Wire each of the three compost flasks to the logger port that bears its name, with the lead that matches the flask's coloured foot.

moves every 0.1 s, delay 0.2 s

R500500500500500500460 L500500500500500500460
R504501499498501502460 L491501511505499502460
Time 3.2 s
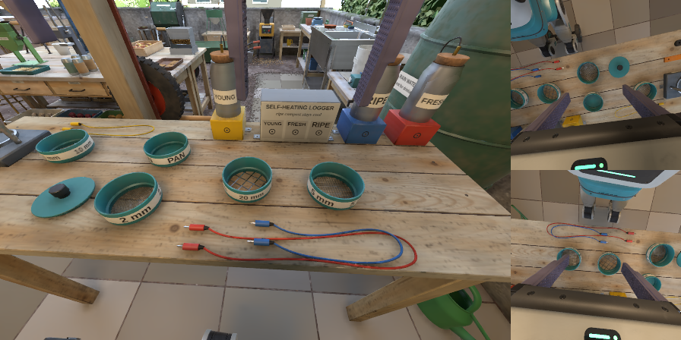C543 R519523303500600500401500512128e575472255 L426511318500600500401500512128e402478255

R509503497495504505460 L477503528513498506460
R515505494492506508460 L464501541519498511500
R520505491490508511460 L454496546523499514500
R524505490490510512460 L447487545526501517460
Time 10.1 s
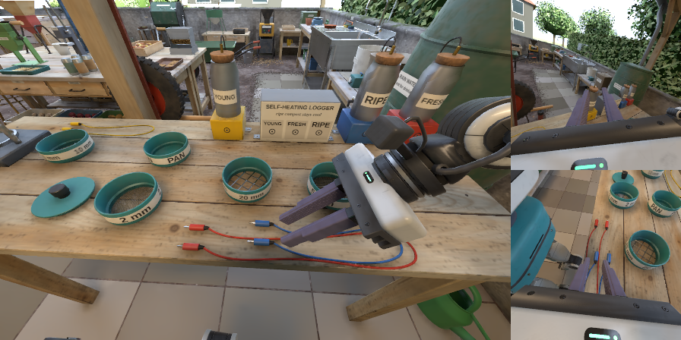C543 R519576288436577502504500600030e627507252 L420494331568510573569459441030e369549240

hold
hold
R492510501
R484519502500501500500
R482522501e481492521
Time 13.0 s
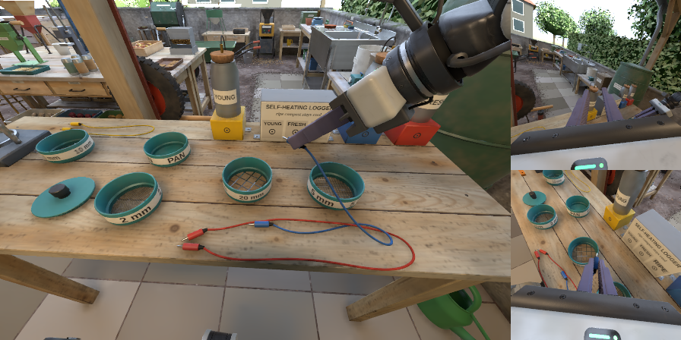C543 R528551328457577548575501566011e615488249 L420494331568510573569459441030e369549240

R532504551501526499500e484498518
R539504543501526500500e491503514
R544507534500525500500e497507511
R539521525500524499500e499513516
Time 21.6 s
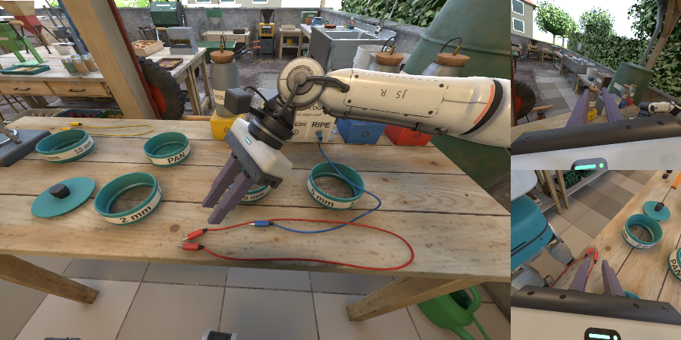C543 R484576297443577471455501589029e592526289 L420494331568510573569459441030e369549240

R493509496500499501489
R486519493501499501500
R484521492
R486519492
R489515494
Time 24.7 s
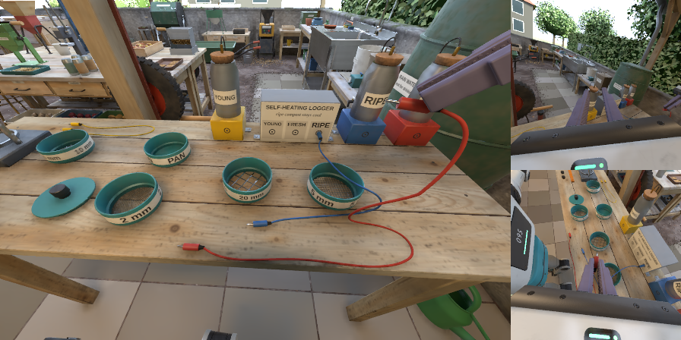C543 R558519298443576532549500587010e637514234 L420494331568510573569459441030e369550240

R567499511500518499500
R566508514500518499500
R564515519500519499500
R559522527499519499500
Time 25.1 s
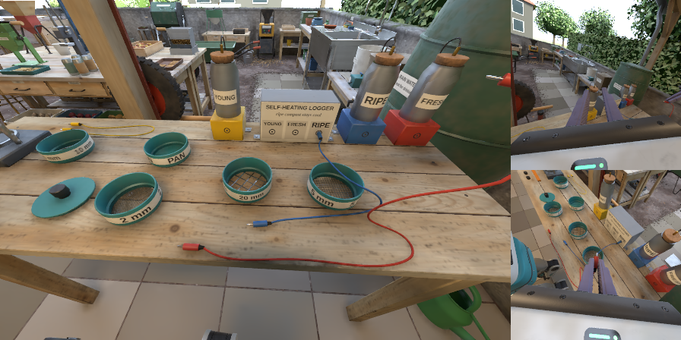C543 R587517303454576546571500571010e640521225 L420494331568510573569459441030e369550240

R552528534499518499500
R544532542500518499500
R538534547500519499500e500502503
R534536549500519499500
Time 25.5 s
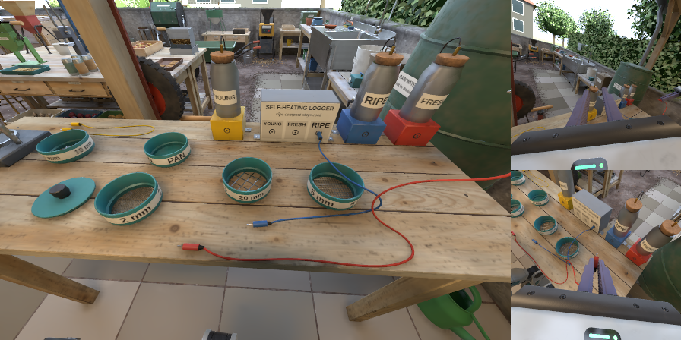C543 R610528317468576556587500548010e641526223 L420494331568510573569459441030e369550240

R532536550501518499500
R529540549501518499500
R527542546501518499500
R522545541500518499500
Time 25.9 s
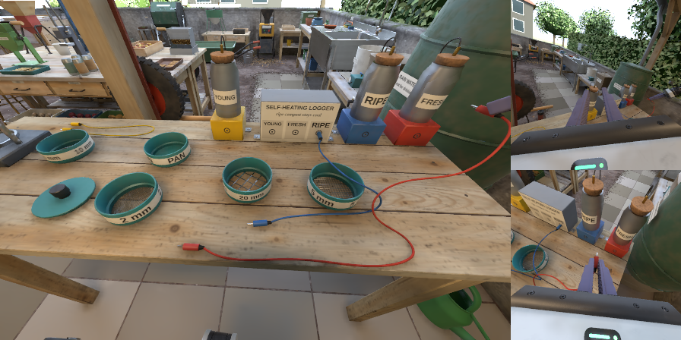C543 R624544338485577563597500523010e641526229 L420494331568510573569459441030e369550240

R517547535500517499500
R510544527501512499500e497502513
R506538519501508499500
R503529512
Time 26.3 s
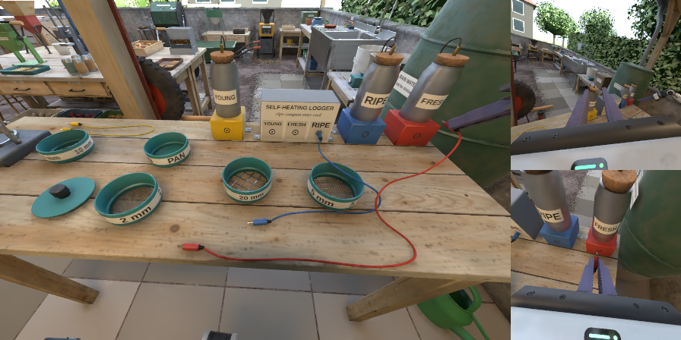C543 R632564353501577564600500499010e639527236 L420494331568510573569459441030e369549240

R500522508500501500500
R500512504
hold
hold
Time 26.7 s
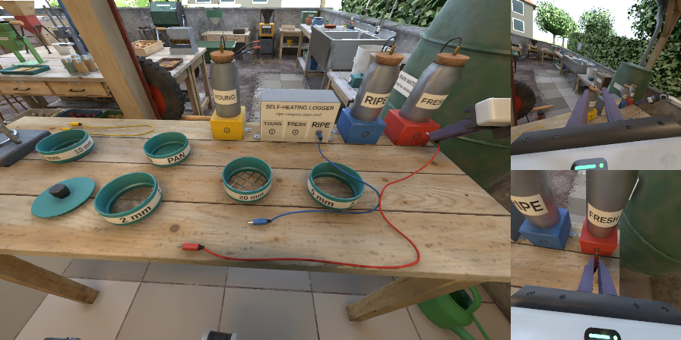C543 R633573357503576565600500495010e639528239 L420494331568510573569459441030e369549240

hold
hold
hold
hold
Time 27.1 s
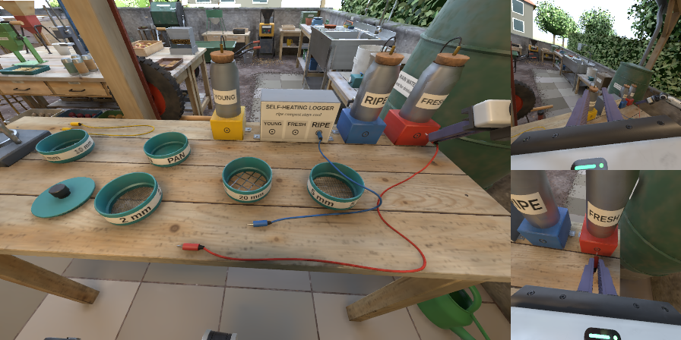C543 R633573357503576565600500495010e639528239 L420494331568510573569459441030e369549240

hold
hold
R500504505
R500509509499501500500
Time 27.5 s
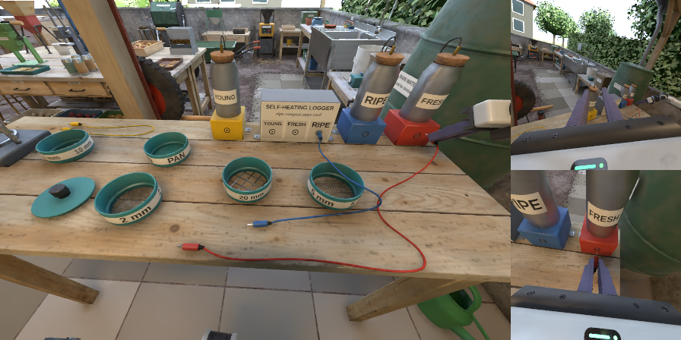C543 R633573357503576565600500495010e639528239 L420494331568510573569459441030e369549240

R501511509
R501510507
R501507504
R500504503
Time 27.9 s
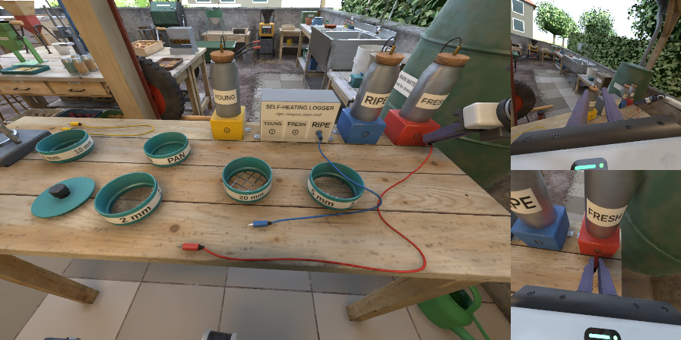C543 R633577360504577564600500494010e638529242 L420494331568510573569459441030e369549240

R500501506
R500500509
R500499506
hold
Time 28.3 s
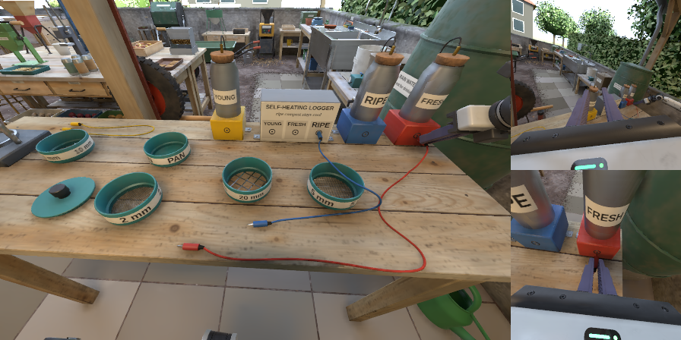C543 R633578363504577564600500494010e637529245 L420494331568510573569459441030e369549240

hold
R501499508
R501499515
R501500517
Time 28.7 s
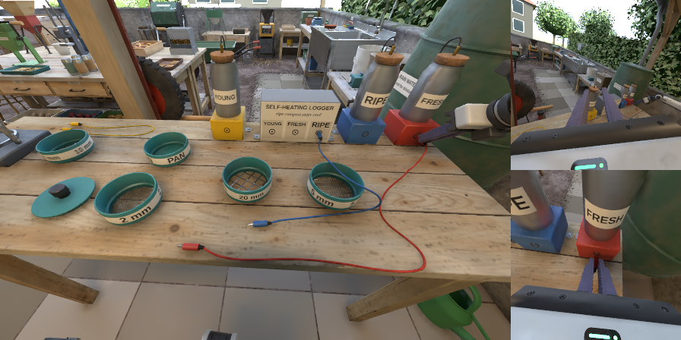C543 R633578364504577563600500495010e636529247 L420494331568510573569459441030e369549240

R501500516
R501500517
R501500514
R500500506 L500501503
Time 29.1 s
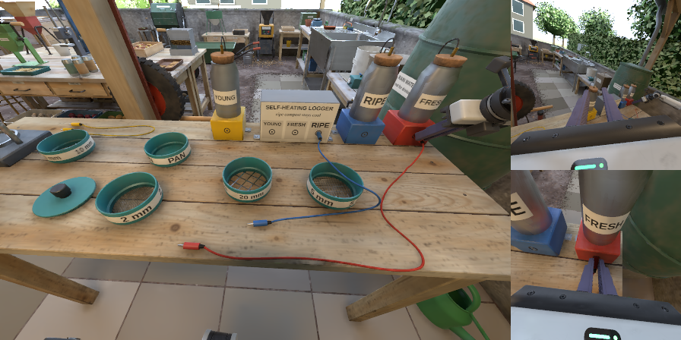C543 R634578367503579561600500494011e634528252 L420494331568509573569459441030e369550241

R499500500
R500500499 L501500502
R499501499
L500501500
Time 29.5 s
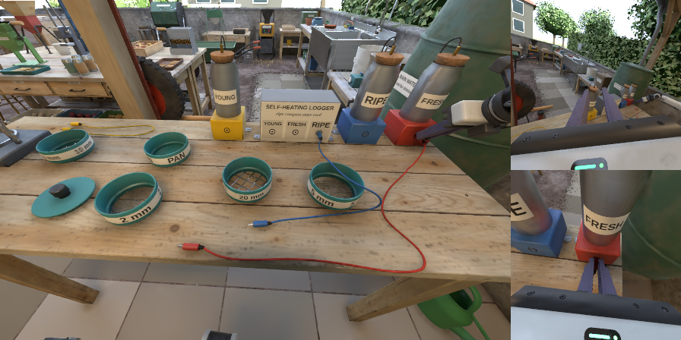C543 R634578366504577564600499494010e635529248 L420493331568510573569459441030e369549240

hold
R499501500500499501520
hold
hold
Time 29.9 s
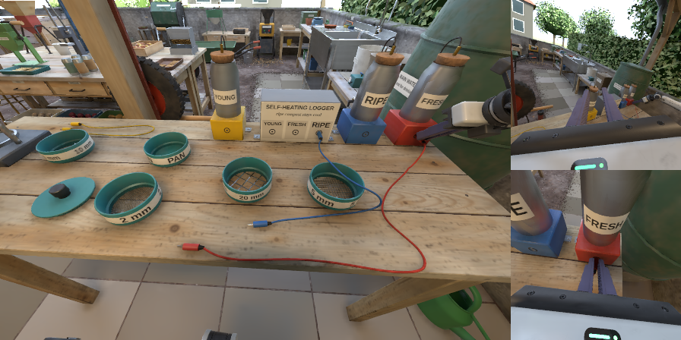C543 R634578366504576564600500494010e636529248 L420494331568510573569459441030e369549240

hold
R501498498
R500488492
R498476485
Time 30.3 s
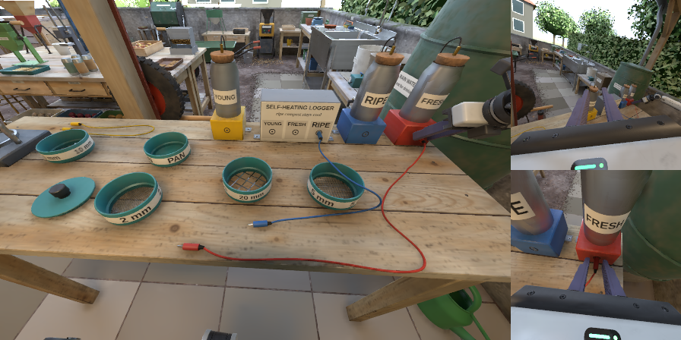C543 R634578365503577564600500495030e636529247 L420494331568510573569459441030e369549240

R492468478500496500500e506492480
R483466473500491500500e506491479
R474472472499486500500e506497478
R466481473499483500500
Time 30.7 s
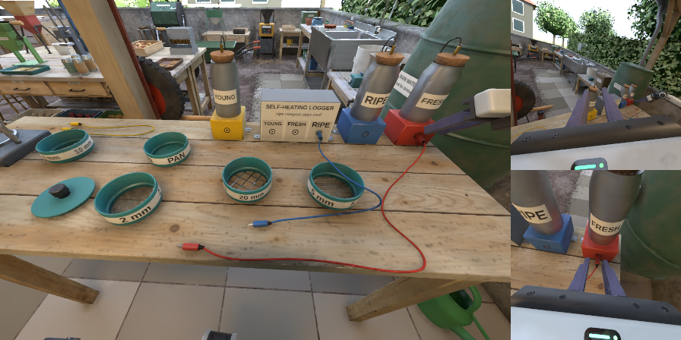C543 R629565356499576565600500501030e638526239 L420494331568510573569459441030e369549240

R461489476499482500500
R457495478500481500500
R455499479500481500500
R455501479499482501500
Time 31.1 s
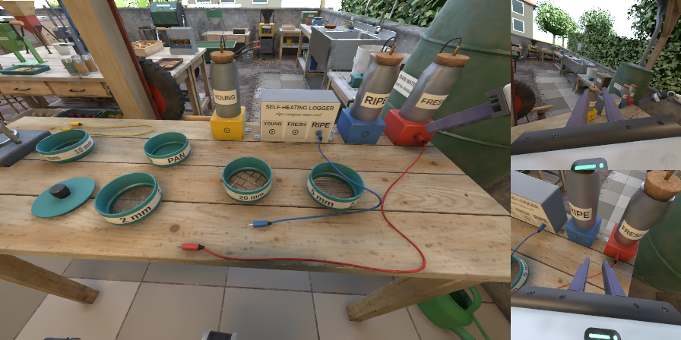C543 R613559345482576562596499528030e640527233 L420494331568510573569459441030e369549240

R455501480499482501500
R455501480500482500500
R455501479500482500500
R455501479499481501500e499496503
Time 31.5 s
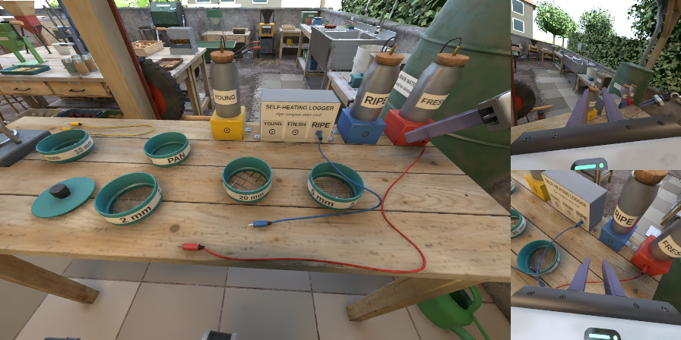C543 R592560336466577555585499553030e640528232 L420494331568510573569459441030e369549240

R456501479499481501500
R456500479500482500500
R456502479500482500500
R456501479500482501500
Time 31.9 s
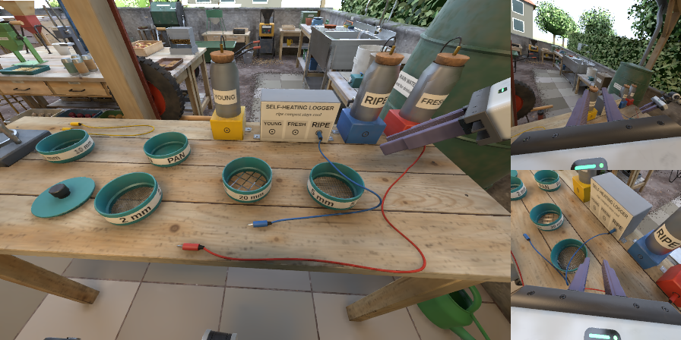C543 R573560327453577543566499575030e640527234 L420494331568510573569459441030e369549240

R456501478499482501500
R457501478499482500500
R457501478500482500500e492492519
R457501478500482501500e490492521
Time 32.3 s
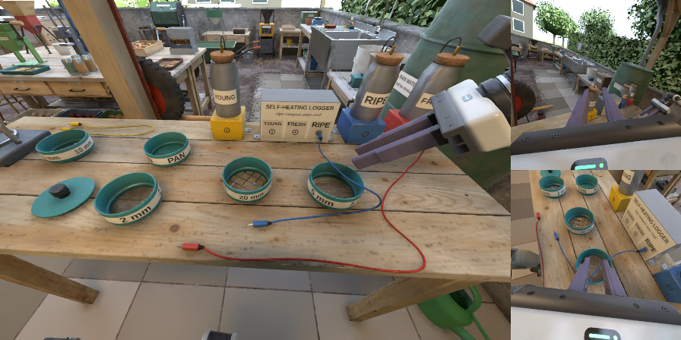C543 R553561317443577527543500590030e637525241 L420494331568510573569459441030e369549240

R458501478500482501500e488492523
R458503479500482500500e487496526
R459507479500482500500e485498528
R461513479500482501500e484500527
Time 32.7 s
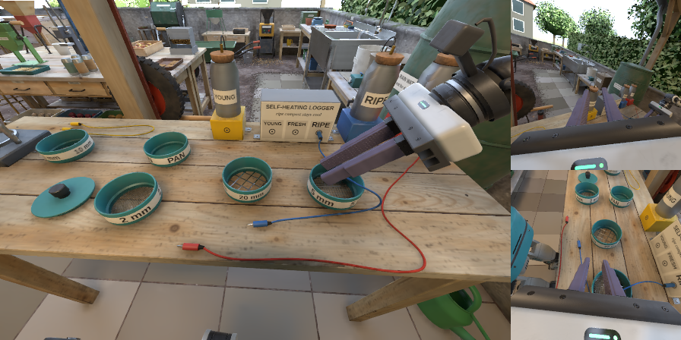C543 R534561307437577511516500599030e632522252 L420494331568510573569459441030e369549240

R469521483500485501500
R478528488500489500500
R489527494500494500500
R497521498
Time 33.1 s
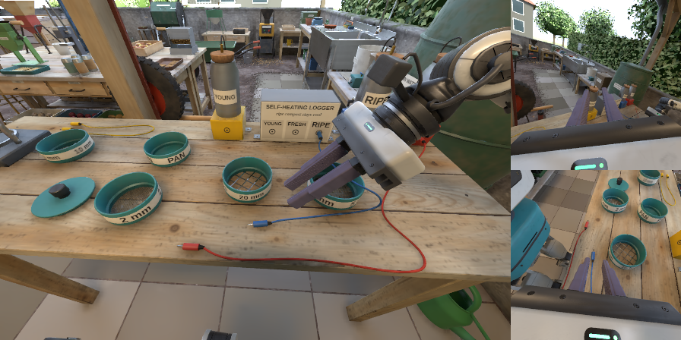C543 R520570300436577496493500600030e626523263 L420494331568510573569459441030e369549240

R500512499
hold
hold
hold
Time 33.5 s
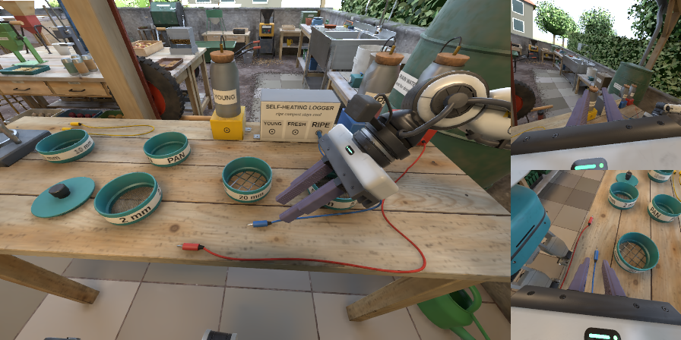C543 R519576299436577495492500600030e626526264 L420494331568510573569459441030e369549240

hold
R492509500
R483518499
R481521499
R483518499500500501500
R487514499
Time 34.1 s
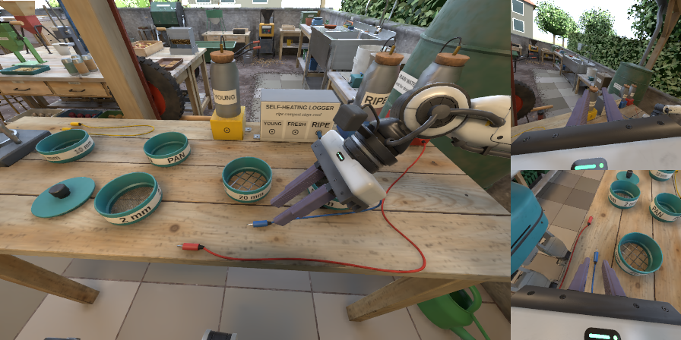C543 R514581299436577495492500600030e622528268 L420494331568510573569459441030e369549240

R492510499500500500470e494500506
R495505499e496499504
R498501500e499499501
R500501500e500499500
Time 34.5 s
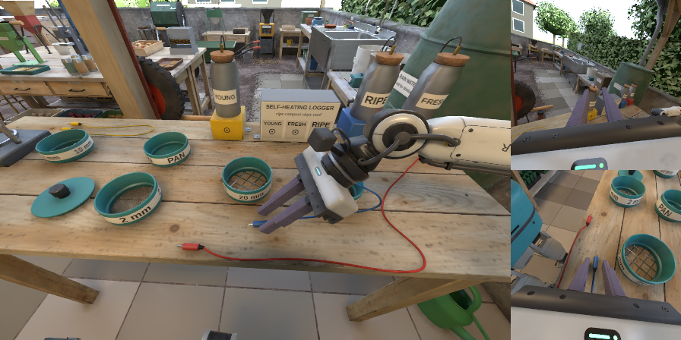C543 R509587299436577494491500600030e620529271 L420494331568510573569459441030e369549240

hold
hold
hold
hold
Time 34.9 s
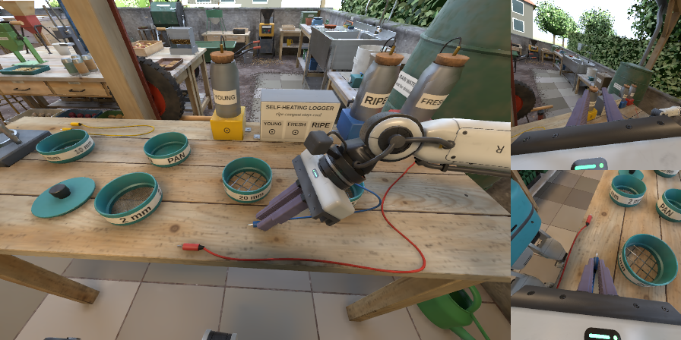C543 R509587299436577495492500600011e620529271 L420494331568510573569459441030e369550240

hold
R500486500
R500471500
R501459502500503500500
R502452503500507500500
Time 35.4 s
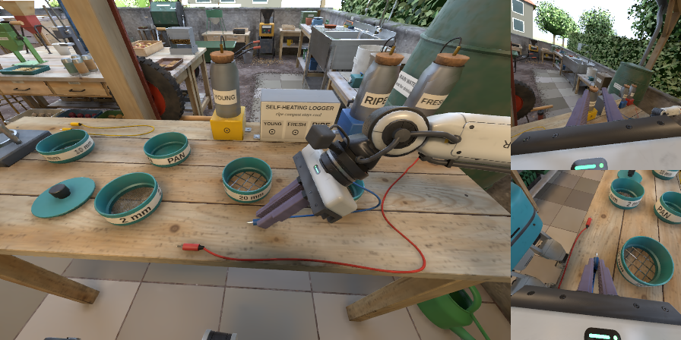C543 R509581299436577495492500600011e620526271 L420494331568510573569459441030e369550240

R503449504500511500500e503472487
R504449505500513500500e502470485
R506449506500514500500e502473485
R508449508500515500500e501475485
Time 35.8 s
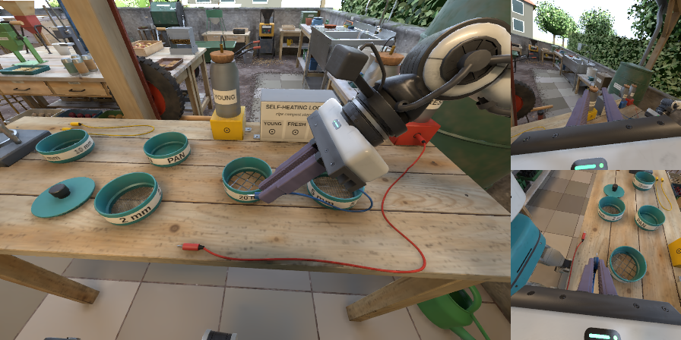C543 R510559300436577505507500600011e621514265 L420494331568510573569459441030e369549240

R509450508500515500500e499476485
R510450509500515500500e498476485
R512451511500515500500e496477486
R515453514500515500500e495479487
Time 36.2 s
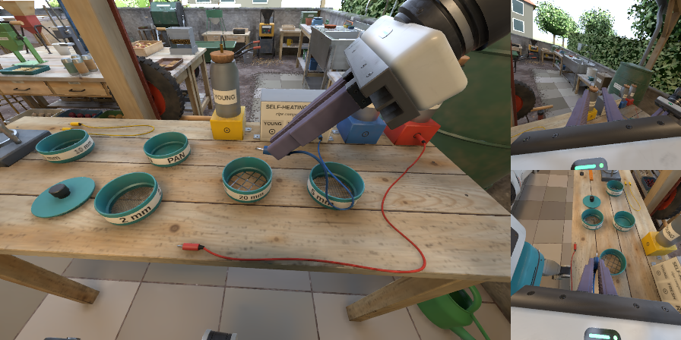C543 R514536304439577520530500595011e620503259 L420494331568510573569459441030e369549240

R521459521500515500500
R527467527500515500500
R533479533500515500500
R536490538501515500500
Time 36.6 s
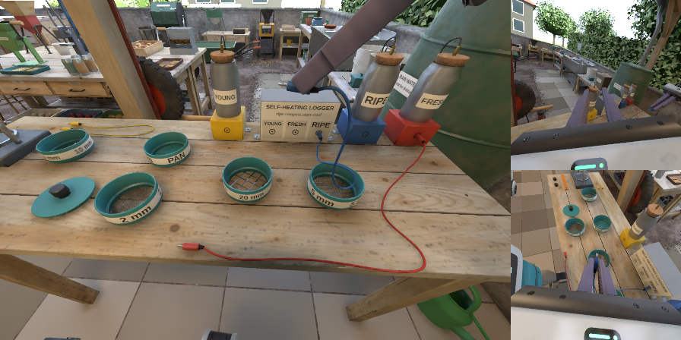C543 R523518313445577533551500586011e619496254 L420494331568510573569459441030e369549240

R537499540501515500500
R538505540500515500500e503502498
R538506540500515500500
R537506539501515499500
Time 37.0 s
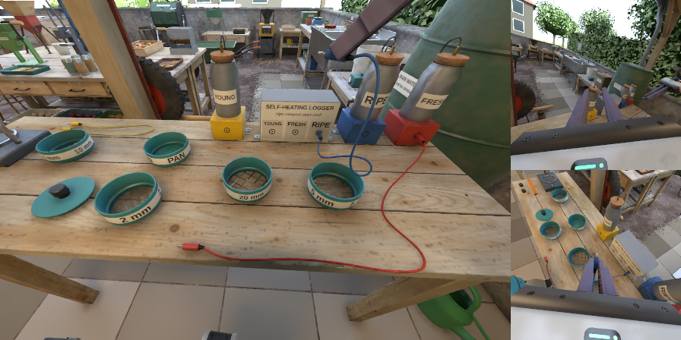C543 R540516330453577544570501572011e620497253 L420494331568510573569459441030e369549240

R538509537501515499500
R539512535501516500500
R541518530500516500500
R541523523500515499500
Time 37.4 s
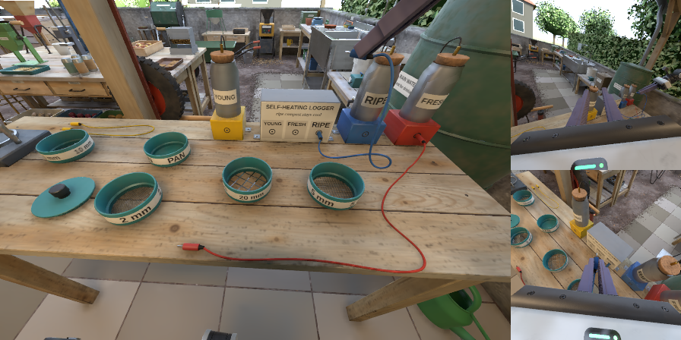C543 R557520347465576554584501554011e621499254 L420494331568510573569459441030e369549240

R540530515501515499500e512509491
R539535508501515500500e515511487
R536538502500515500500e515514486
R532542499500515500500e514515488
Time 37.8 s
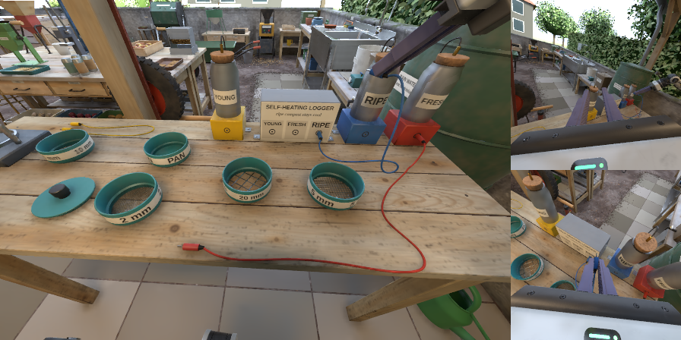C543 R575533354479576561595500533011e626504251 L420494331568510573569459441030e369550240

R529544500500515500500e511514491
R525545502500515500500e507512496
R520545505500514500500e503510502
R515543507500513500500
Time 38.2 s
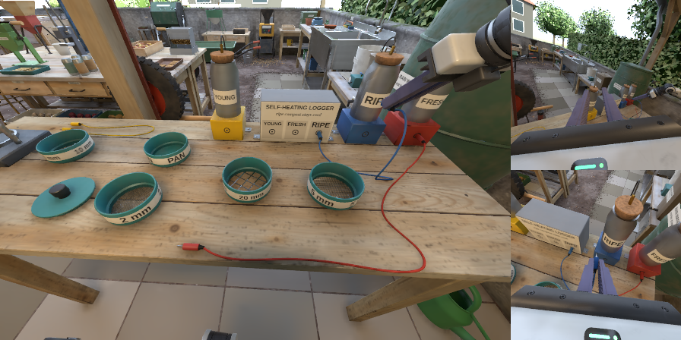C543 R588552354493576564600500510011e631510247 L420494331568510573569459441030e369549240

R509538508500509500500
R504531509500505499500
R502523507
R500516505500501500500
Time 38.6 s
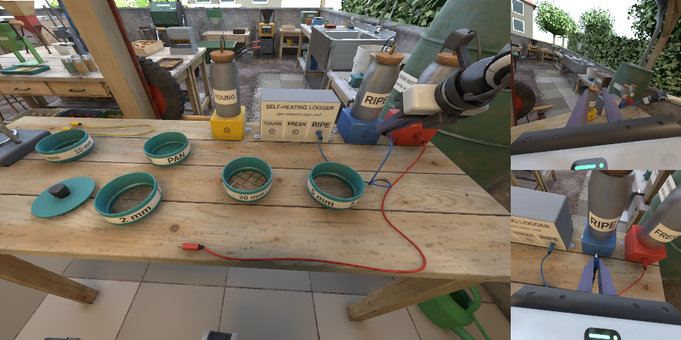C543 R593569358503576565600500496011e630514251 L420494331568510573569459441030e369549240

R500508503
R500502501
hold
hold
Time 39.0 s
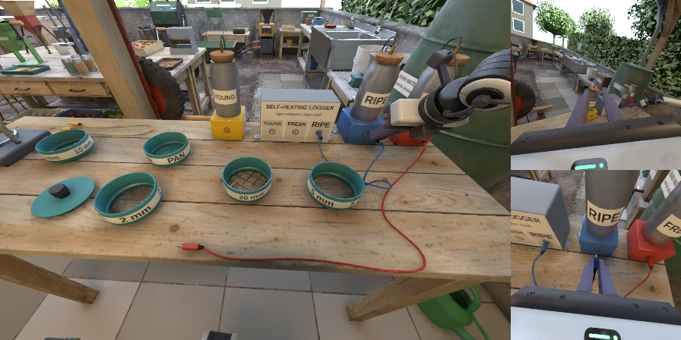C543 R593574359504576565600500495011e630515252 L420494331568510573569459441030e369549240

hold
R501504505
R502508510499500500500
R501511509
R500510507
R501507504
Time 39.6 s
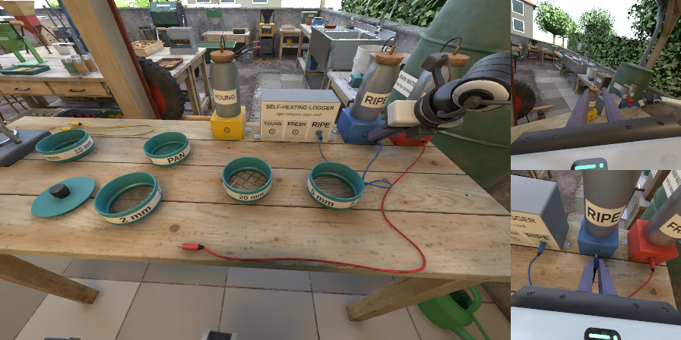C543 R594577362503577564600500495011e629516255 L420494331568510573569459441030e369549240

R501503504
R500500506
R500500508e495497506
R500500506e496496504
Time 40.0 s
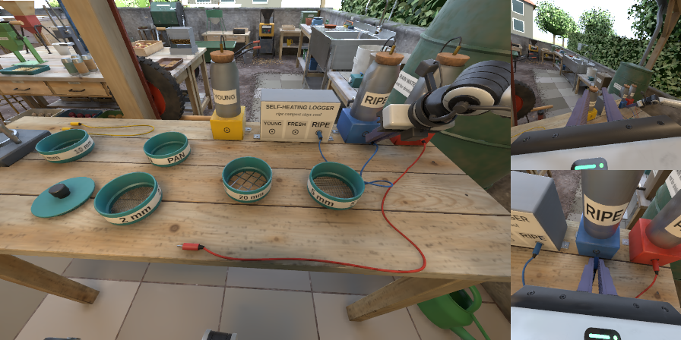C543 R594579365503577564600500495011e628517257 L420494331568510573569459441030e369549240

hold
hold
hold
R501500509
R501500515
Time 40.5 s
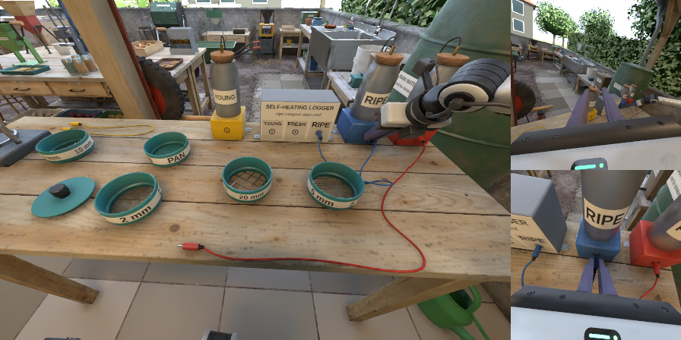C543 R594579366503577564600500495011e627516258 L420494331568510573569459441030e369549240

R501500517
R502499520
R502498520504500500500
R502499512
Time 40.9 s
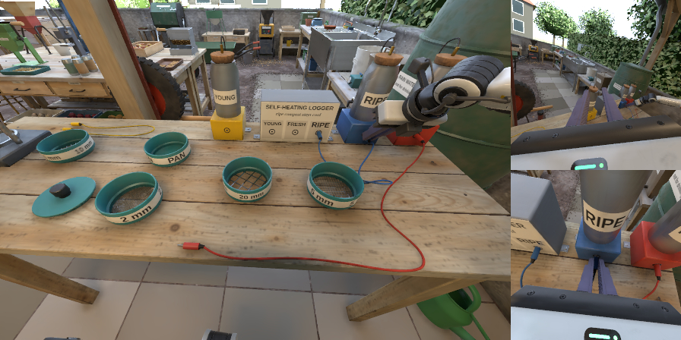C543 R594579369503579562600500495011e624516262 L420493331568509573569459441030e369549241

R502499505
R501499498
R501499497
hold
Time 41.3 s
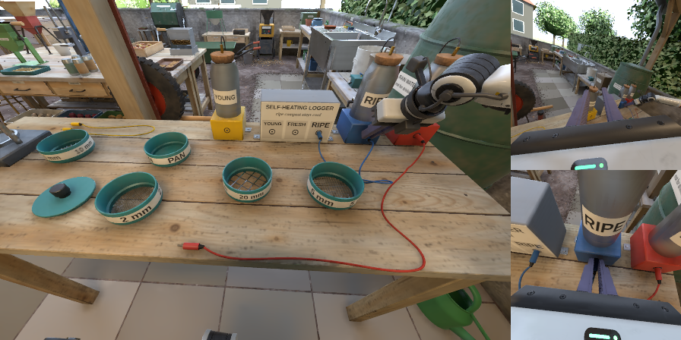C543 R594579369503578562600500495011e625516260 L420494331568510573569459441030e369549240

hold
R500499500
hold
hold
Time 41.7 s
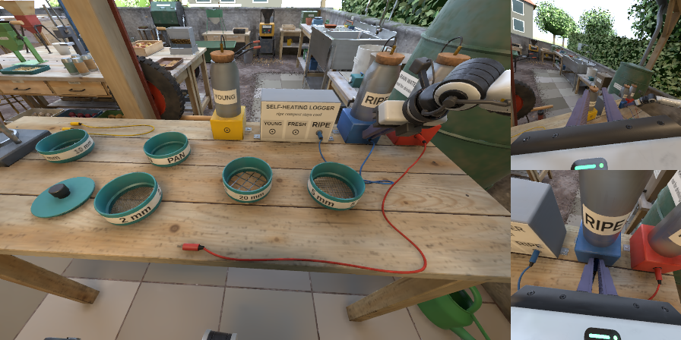C543 R594579369503577564600500495011e626516260 L420494331568510573569459441030e369549240

hold
R500500500
hold
hold
hold
R500500500500500500518
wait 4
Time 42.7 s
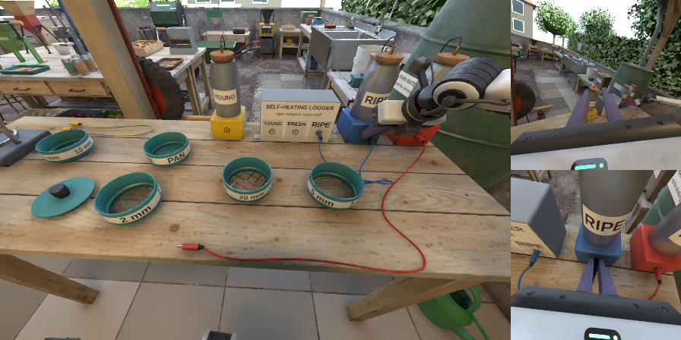C543 R594579369503577564600500495026e626516260 L420494331568510573569459441030e369549240

hold
R500497498
R500487490
R498475481500499500500
R492467474500495500500
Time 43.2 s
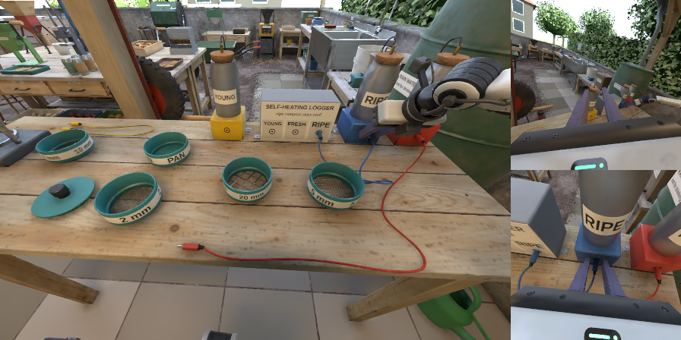C543 R594578368503577564600500495029e626516258 L420494331568510573569459441030e369549240

R483466469500491500500
R472473467499487500500
R464481467499483500500e507496483
R458490468499481500500e505497487
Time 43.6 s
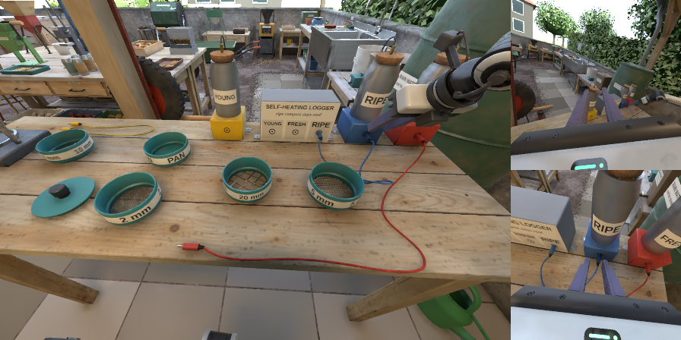C543 R588564356497576564600500505029e631513249 L420494331568510573569459441030e369549240

R454496469500481500500
R453499470500482500500
R453501471499482501500
R453501471499481501500
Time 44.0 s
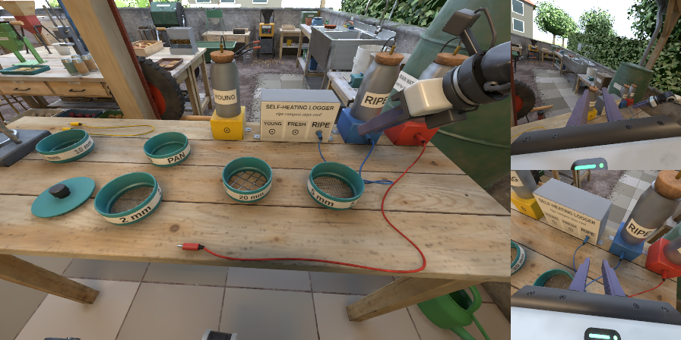C543 R569560342480576561595499532029e633513245 L420494331568510573569459441030e369549240

R453501470499481500500e496495505
R454501470500482500500e494493507
R453500470500482501500e493494509
R454501470499481501500
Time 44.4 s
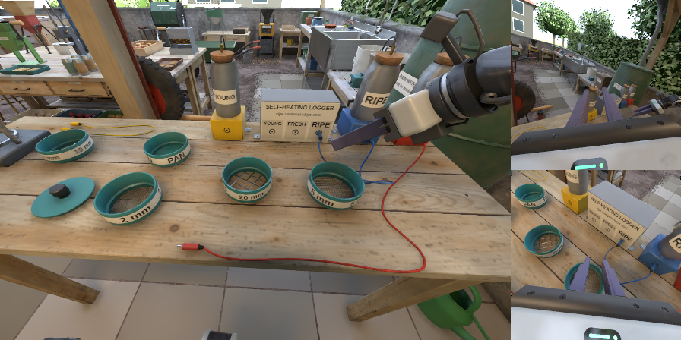C543 R548560329464577553582499557029e631511247 L420494331568510573569459441030e369549240

R454501470499481500500
R454501470500482500500
R454501470500482501500
R455501469500482501500e483493520
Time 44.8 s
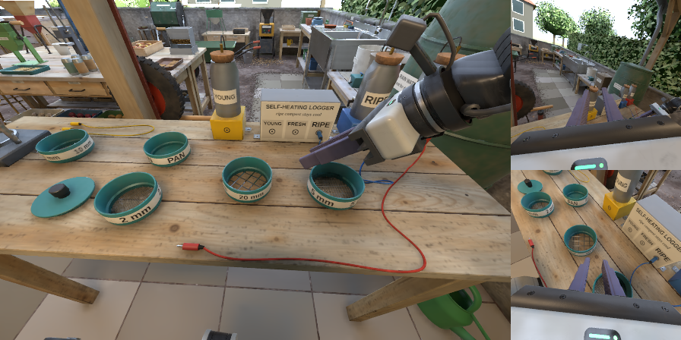C543 R528560316451577540563500578029e626508254 L420494331568510573569459441030e369549240

R456500469500482501500e480491520
R455501469500481500500
R456503469499481500500 L500500500
R457506470499482501500
